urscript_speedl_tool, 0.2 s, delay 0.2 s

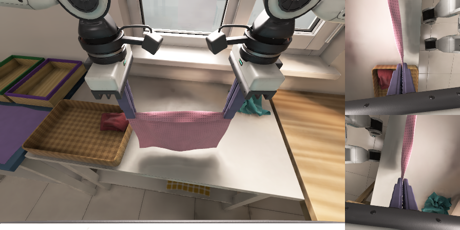R 151 304 245, 0 100 1, 1 -1 100, 3. L -113 305 246, 0 100 1, 0 1 -100, 3. Base. Head 0 52. Camera 1297, 0 79 61, 100 0 0

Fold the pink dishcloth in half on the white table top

speedl(in_tool([0.000, -0.035, -0.047, 0.00, 0.02, -0.06]), a=5) # right
rq_move(245) # right
speedl(in_tool([-0.006, 0.045, -0.045, 0.01, 0.00, -0.02]), a=5) # left
rq_move(249) # left
set_base([0.000, 0.000, 0.00])
set_head([0.00, 0.00])
